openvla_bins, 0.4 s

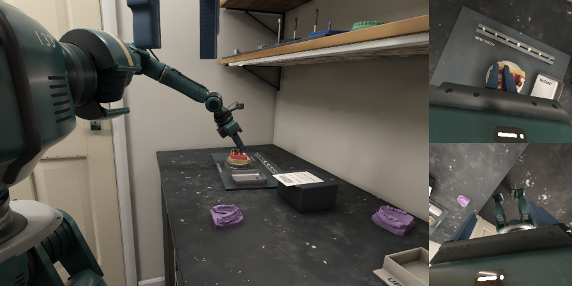R -30 -102 253, -1 97 25, -38 23 -89, 110. L 104 14 977, 51 77 38, 30 25 -92, 10. Base. Camera 340, 1 -97 -25

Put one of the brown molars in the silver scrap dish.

128 128 128 128 128 128 255 128 116 124 128 128 128 18 128 128 128
